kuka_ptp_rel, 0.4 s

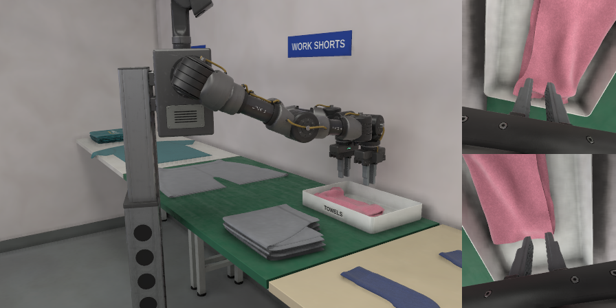R joints 59 -10 -6 32 -28 -90 -73, 698 -97 123, 2 0 -100, 93 37 2, 20. L joints 60 -14 -10 30 -55 -89 5, 651 20 123, 2 1 -100, -93 -38 -2, 20. Torso joints 834. Base. Camera 1 -1516 566, 13 97 -21, 99 -14 -3

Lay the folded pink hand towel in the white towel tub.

R: PTP_REL {A1 0.02, A2 0.04, A3 0.10, A4 0.07, A5 -0.82, A6 -0.11, A7 0.73}
L: PTP_REL {A1 0.01, A2 -0.04, A3 0.02, A4 -0.01, A5 0.63, A6 -0.04, A7 -0.61}
SET_torso({t1 -36.5})
